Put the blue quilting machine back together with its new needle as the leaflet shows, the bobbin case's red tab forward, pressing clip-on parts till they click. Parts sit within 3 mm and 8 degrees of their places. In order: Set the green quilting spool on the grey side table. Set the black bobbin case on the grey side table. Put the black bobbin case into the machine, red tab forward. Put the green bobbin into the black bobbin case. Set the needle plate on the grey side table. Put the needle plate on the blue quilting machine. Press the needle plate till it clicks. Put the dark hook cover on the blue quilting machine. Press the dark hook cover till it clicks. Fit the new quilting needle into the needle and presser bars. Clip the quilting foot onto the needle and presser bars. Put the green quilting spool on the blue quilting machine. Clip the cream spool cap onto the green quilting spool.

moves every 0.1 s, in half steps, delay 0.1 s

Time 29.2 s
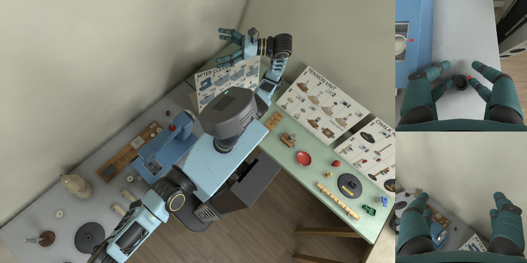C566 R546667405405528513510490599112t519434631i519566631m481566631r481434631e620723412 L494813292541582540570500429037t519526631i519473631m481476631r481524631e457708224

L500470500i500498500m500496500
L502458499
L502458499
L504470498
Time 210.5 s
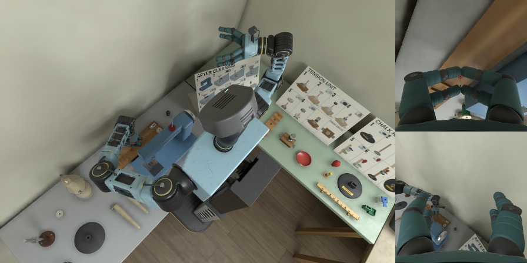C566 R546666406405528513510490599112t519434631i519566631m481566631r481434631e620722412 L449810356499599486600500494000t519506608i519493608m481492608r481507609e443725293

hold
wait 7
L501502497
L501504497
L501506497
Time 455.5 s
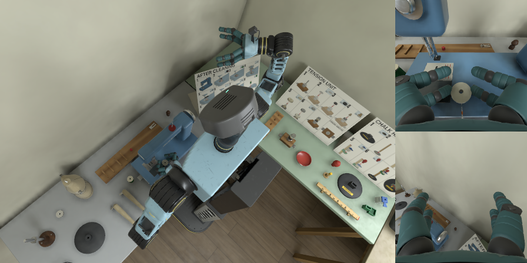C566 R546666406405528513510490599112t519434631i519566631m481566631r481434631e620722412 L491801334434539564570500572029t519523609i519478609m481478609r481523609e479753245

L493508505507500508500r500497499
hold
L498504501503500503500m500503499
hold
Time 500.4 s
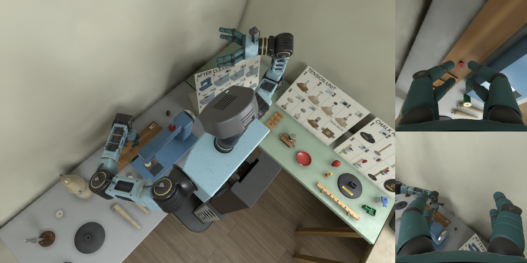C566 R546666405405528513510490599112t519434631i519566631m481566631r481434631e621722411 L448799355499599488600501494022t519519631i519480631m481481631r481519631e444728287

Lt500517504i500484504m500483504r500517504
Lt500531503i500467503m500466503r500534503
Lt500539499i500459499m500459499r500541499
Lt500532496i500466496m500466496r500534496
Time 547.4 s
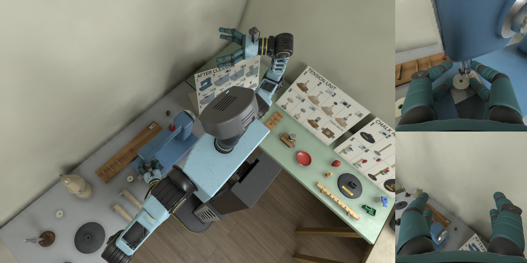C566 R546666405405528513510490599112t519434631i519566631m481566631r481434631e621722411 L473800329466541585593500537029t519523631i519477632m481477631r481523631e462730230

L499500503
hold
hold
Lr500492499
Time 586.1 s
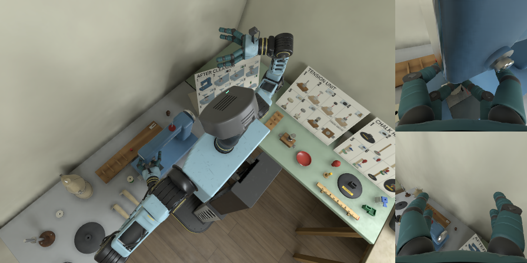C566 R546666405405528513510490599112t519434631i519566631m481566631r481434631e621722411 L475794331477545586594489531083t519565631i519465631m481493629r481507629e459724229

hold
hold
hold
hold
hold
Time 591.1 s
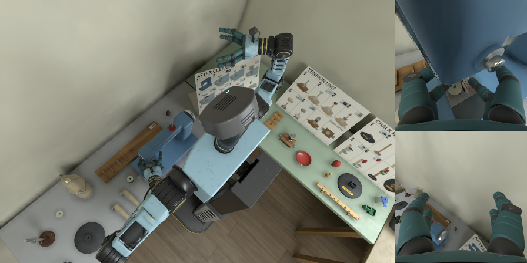C566 R546666405405528513510490599112t519434631i519566631m481566631r481434631e621722411 L475794331473546584595498531084t519566631i519465631m481476631r481524631e459725230

Lm500497500r500503500
Lm500497500r500503500
Lm500497500
Lm500497500
Lm500497500
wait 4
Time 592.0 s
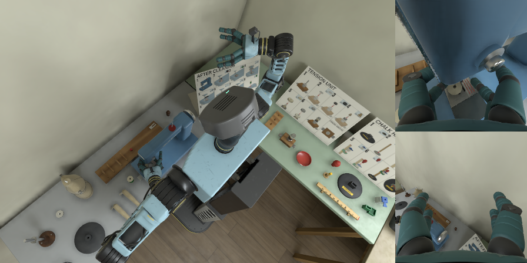C566 R546666405405528513510490599112t519434631i519566631m481566631r481434631e621722411 L475794331473546584595498531084t519566631i519465631m481471631r481527631e459725230

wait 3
L500504496508500503500
L501508493515500505500
L503512490521500509500
L504512490523500508500
L504514490523500510500
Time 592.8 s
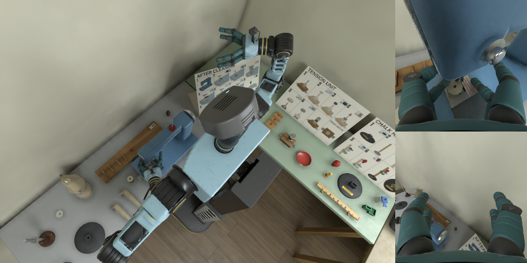C566 R546666405405528512510490599112t519434631i519566631m481566631r481434631e621722411 L475795330472541587595499531084t519566631i519465631m481471631r481527631e460727229

L506512489523500508500
L505512491518500508500
L504510494516500507500
hold
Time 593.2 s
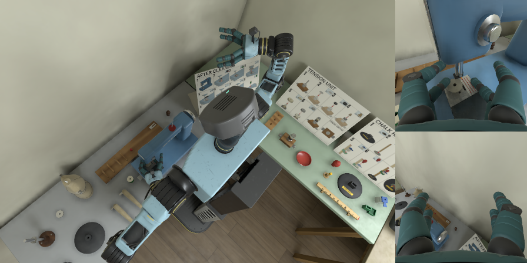C566 R546666405405528513510490599112t519434631i519566631m481566631r481434631e621722411 L476796329470527591595499531084t519566631i519465631m481471631r481527631e463731230

L501504497
L501502497
hold
hold
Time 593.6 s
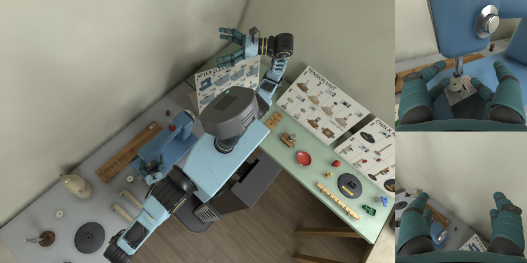C566 R546666405405528513510490599112t519434631i519566631m481566631r481434631e621722411 L476797329470524592595500531084t519566631i519465631m481471631r481527631e463732230

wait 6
L500502500
hold
L500502500
L500502500
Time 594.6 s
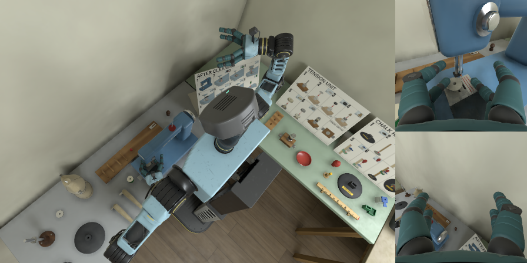C566 R546666405405528513510490599112t519434631i519566631m481566631r481434631e621722411 L476798329470524592595500531084t519566631i519465631m481471631r481527631e464732231

L499502498
hold
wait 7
L500502500
hold
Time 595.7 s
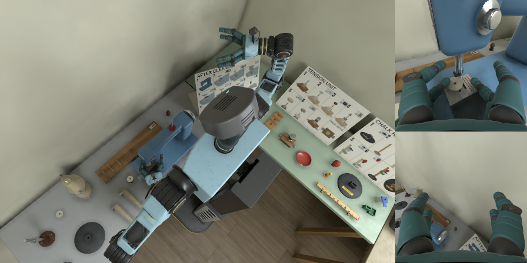C566 R546666405405528513510490599112t519434631i519566631m481566631r481434631e621722411 L476798329470524592595500531084t519566631i519465631m481471631r481527631e464732231

hold
hold
hold
L501500497
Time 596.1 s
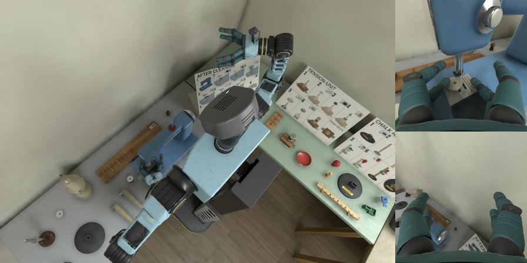C566 R546666405405528513510490599112t519434631i519566631m481566631r481434631e621722411 L476798329470524592595500531084t519566631i519465631m481471631r481527631e464732231

hold
hold
hold
hold
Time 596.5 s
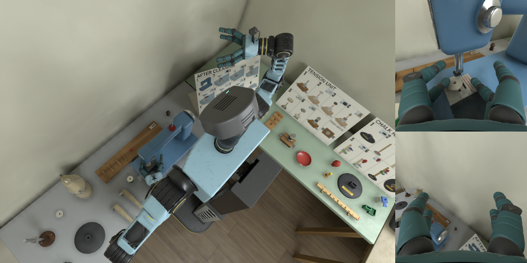C566 R546666405405528513510490599112t519434631i519566631m481566631r481434631e621722411 L476798329470524592595500531084t519566631i519465631m481471631r481527631e464732231

L499500498
hold
hold
L499500498
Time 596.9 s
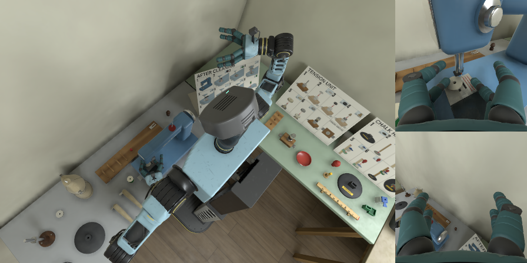C566 R546666405405528513510490599112t519434631i519566631m481566631r481434631e621722411 L476798329470524592595500531084t519566631i519465631m481471631r481527631e464732231

L499502498
hold
hold
Lm500499500
hold
hold
Lm500498500
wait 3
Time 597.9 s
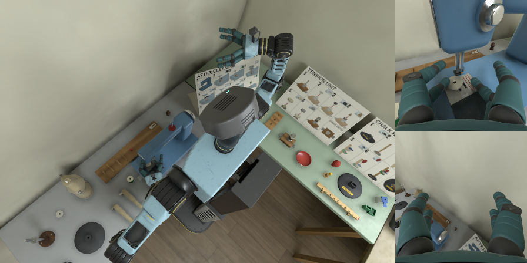C566 R546666405405528513510490599112t519434631i519566631m481566631r481434631e621722411 L476799329470524592595500531084t519566631i519465631m481469631r481527631e464732231

hold
Lm500500499
L498500501
L498502501m500501500
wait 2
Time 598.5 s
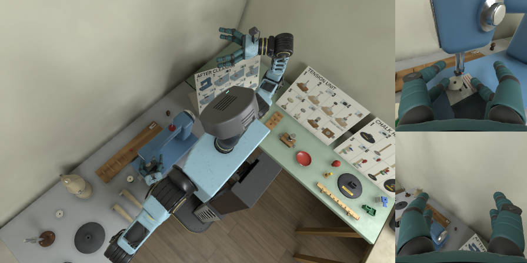C566 R546666405405528513510490599112t519434631i519566631m481566631r481434631e621722411 L475799329470524592595500531084t519566631i519465631m481470631r481527631e464733231

Lm500501502
Lm500500502
hold
hold
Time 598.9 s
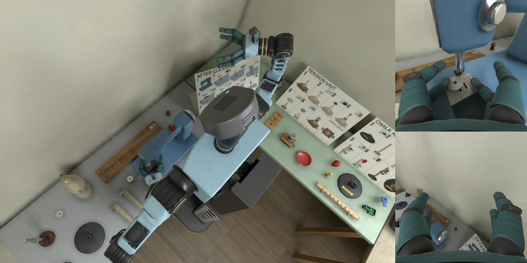C566 R546666405405528513510490599112t519434631i519566631m481566631r481434631e620722411 L475799329469524592595500531084t519566631i519465631m481471632r481527631e464733231

Lm500499500
Lm500499498
Lm500497497
Lm500496497
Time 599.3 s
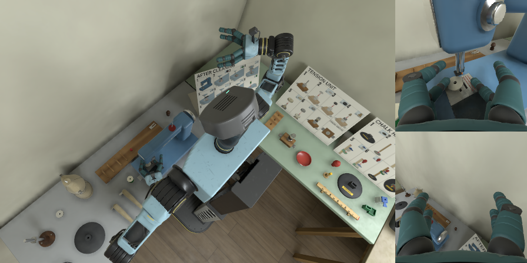C566 R546666405405528513510490599112t519434631i519566631m481566631r481434631e621722411 L476799329469524592595500531084t519566631i519465631m481470631r481527631e464733231

Lm500497498
hold
Lm500500501
Lm500503503
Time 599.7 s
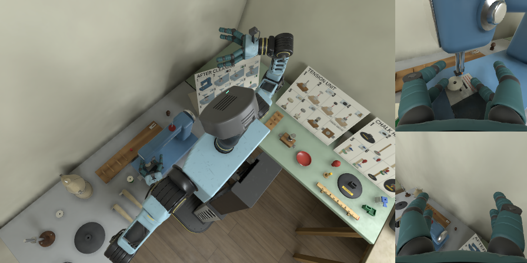C566 R546666405405528513510490599112t519434631i519566631m481566631r481434631e621722411 L475799329470524592595500531084t519566631i519465631m481468629r481527631e464733231

L501500497m500507503
Lm500507503
L503500497m500508502
L506500498m500508501
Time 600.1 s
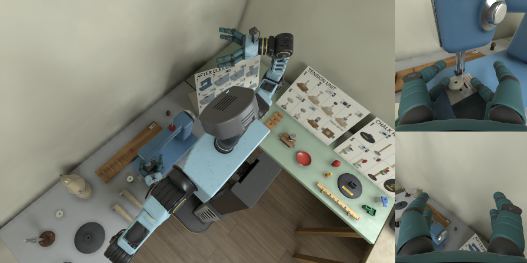C566 R546666405405528513510490599112t519434631i519566631m481566631r481434631e620722411 L475799329469524592595500532084t519566631i519465631m481471633r481527631e464733231

Lm500506498
Lm500500498
Lm500495498
Lm500495499
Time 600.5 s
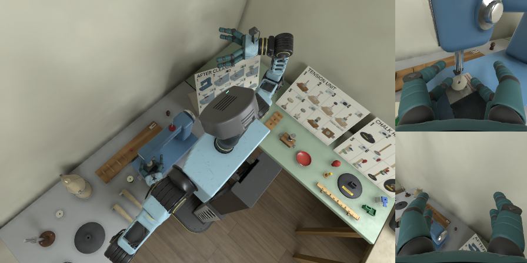C566 R546666405405528513510490599112t519434631i519566631m481566631r481434631e621722411 L476799329470524592595500531084t519566631i519465631m481475632r481527631e464733231

hold
Lm500498500
Lm500499500
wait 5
L501502502497500499500
L500504504492500497500
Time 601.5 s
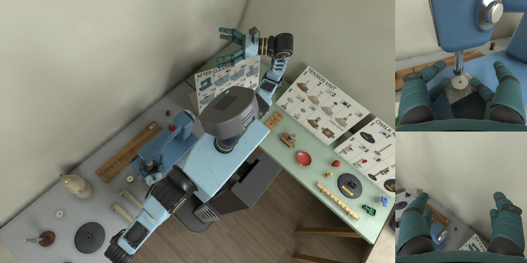C566 R546666405405528513510490599112t519434631i519566631m481566631r481434631e621722411 L476799329470524592595500531084t519566631i519465631m481471631r481527631e464733231

L498506505490500496500
L497506503490500496500
L496504500
L495502498
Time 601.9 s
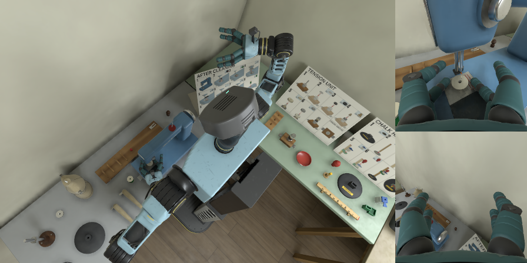C566 R546666405405528513510490599112t519434631i519566631m481566631r481434631e621722411 L476800329470529591595499531084t519566631i519465631m481471631r481527631e464732231

hold
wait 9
L497500499
hold
L497500497
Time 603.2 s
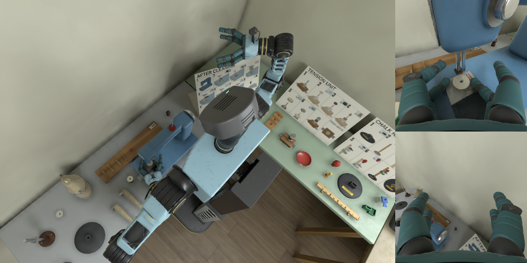C566 R546666405405528513510490599112t519434631i519566631m481566631r481434631e621722411 L475800329470530591595499531084t519566631i519465631m481471631r481527631e463732231

L497500497
L497498497
L495498498
hold
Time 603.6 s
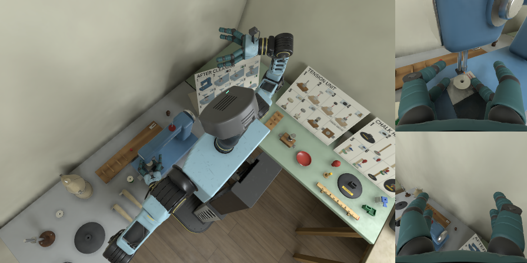C566 R546666405405528513510490599112t519434631i519566631m481566631r481434631e621722411 L474800329470530591595499531084t519566631i519465631m481471631r481527631e463732231

L495500498
hold
L497500497
hold
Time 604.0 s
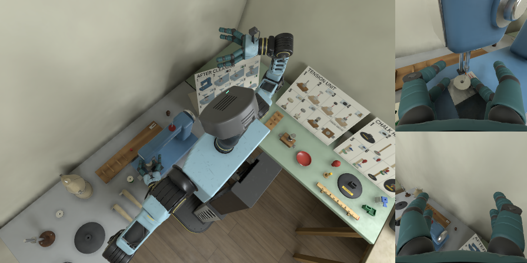C566 R546666405405528513510490599112t519434631i519566631m481566631r481434631e621722411 L474800329470530591595499531084t519566631i519465631m481471631r481527631e463731231

hold
hold
hold
hold
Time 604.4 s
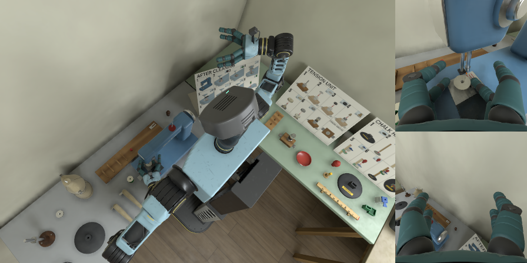C566 R546666405405528513510490599112t519434631i519566631m481566631r481434631e621722411 L473800329470530591595499531084t519566631i519465631m481471631r481527631e463731231

hold
hold
hold
hold
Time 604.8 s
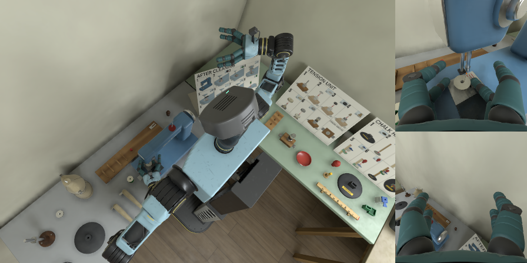C566 R546666405405528513510490599112t519434631i519566631m481566631r481434631e621722411 L473800329470530591595499531084t519566631i519465631m481471631r481527631e463731231

hold
L504498498
L506498500
hold
L504498498
hold
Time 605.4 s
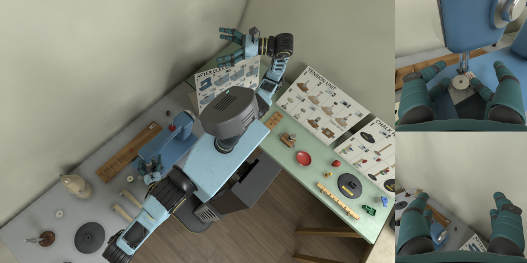C566 R546666405405528513510490599112t519434631i519566631m481566631r481434631e621722411 L474800329470530591595499531084t519566631i519465631m481471631r481527631e463731230

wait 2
Li500485500
Li500490501
Li500491501
Li500494502
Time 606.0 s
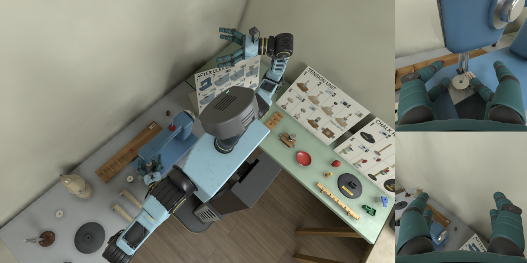C566 R546666405405528513510490599112t519434631i519566631m481566631r481434631e621722411 L474800329470530591595499531092t519566631i519457631m481471631r481527631e463731230

Li500495501
Li500494501
Li500493500
Li500493500
Li500493500
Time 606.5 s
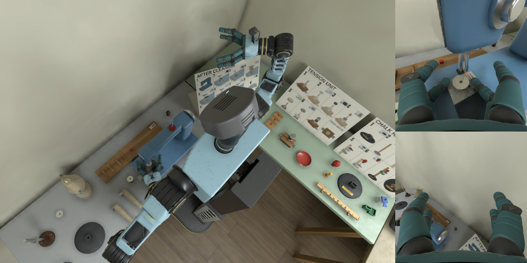C566 R546666405405528513510490599112t519434631i519566631m481566631r481434631e621722411 L474800329470530591595499531101t519566631i519449633m481471631r481527631e463731230

Li500493500
Li500493500
Li500493499
Li500493499
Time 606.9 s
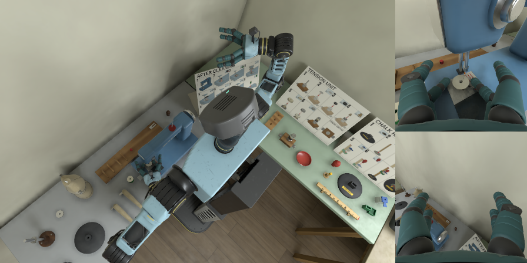C566 R546666405405528513510490599112t519434631i519566631m481566631r481434631e621722411 L474800329470530591595499531109t519566631i519441633m481471631r481527631e463731230

Li500495499
hold
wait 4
L502492499
L506486498503500501500
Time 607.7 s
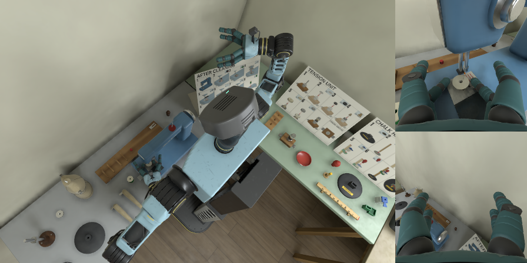C566 R546666405405528513510490599112t519434631i519566631m481566631r481434631e621722411 L474800329470530591595499531112t519566631i519433631m481471631r481527631e463731230

L509484496505500502500
L516486496
L522492500505500502500
L527496502
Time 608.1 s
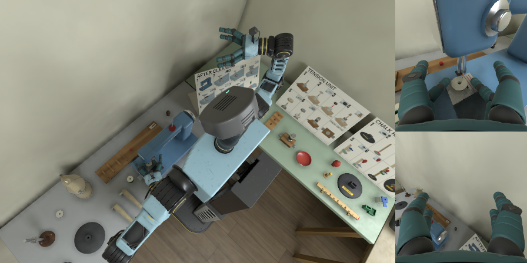C566 R546666405405528513510490599112t519434631i519566631m481566631r481434631e621722411 L475798328470529591595500531112t519566631i519433631m481471631r481527631e463730230

L527500502
L522502502
L516502502
L510502503
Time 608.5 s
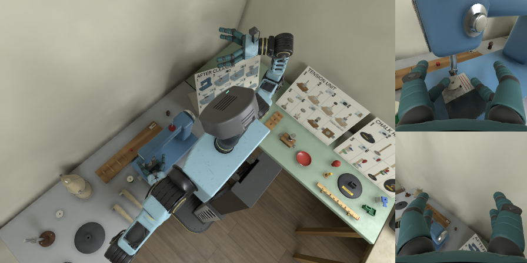C566 R546666405405528513510490599112t519434631i519566631m481566631r481434631e621722411 L479797329470527591595500531112t519566631i519433631m481471631r481527631e464732230

L507500501
hold
hold
hold
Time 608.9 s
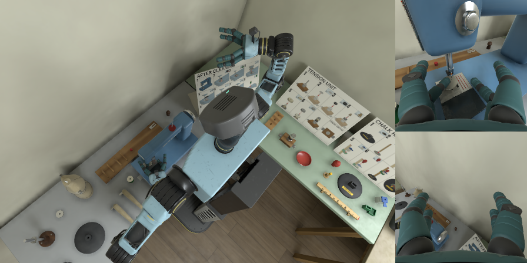C566 R546666405405528513510490599112t519434631i519566631m481566631r481434631e621722411 L480798329470527591595500531112t519566631i519433631m481471631r481527631e465733230

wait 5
L500500500
L503500501
hold
L503500501
L503500501
L505500502
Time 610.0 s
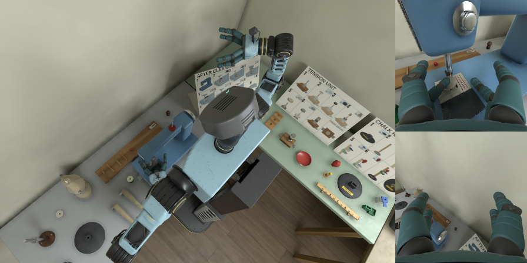C566 R546666405405528513510490599112t519434631i519566631m481566631r481434631e621722411 L481798330470527591595500531112t519566631i519433631m481471631r481527631e465734230

hold
hold
L503500501
L503500501
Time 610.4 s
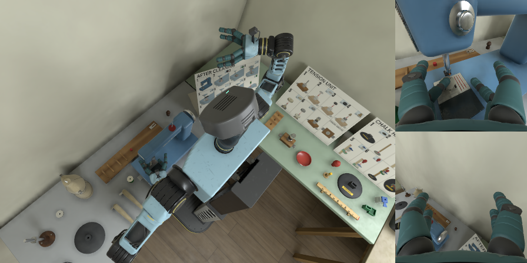C566 R546666405405528513510490599112t519434631i519566631m481566631r481434631e621722411 L481798330470527591595500531112t519566631i519433631m481470631r481527631e466734231

L503500501
hold
hold
hold
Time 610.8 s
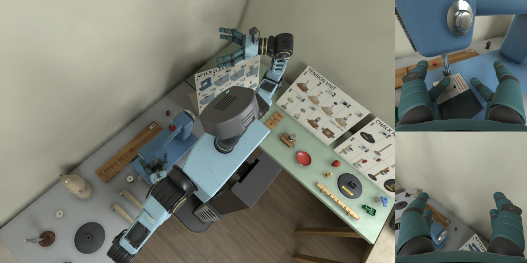C566 R546666405405528513510490599112t519434631i519566631m481566631r481434631e621722411 L482798330470527591595500531112t519566631i519433631m481470631r481527631e466734231

hold
hold
hold
hold
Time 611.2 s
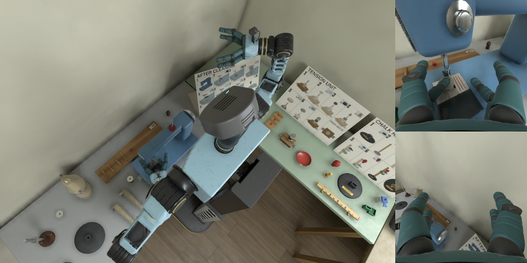C566 R546666405405528513510490599112t519434631i519566631m481566631r481434631e621722411 L482798330470527591595500531112t519566631i519433631m481470631r481527631e466734231

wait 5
L497498497
L493498494
L486496493
L479496491
L473498492497500499500
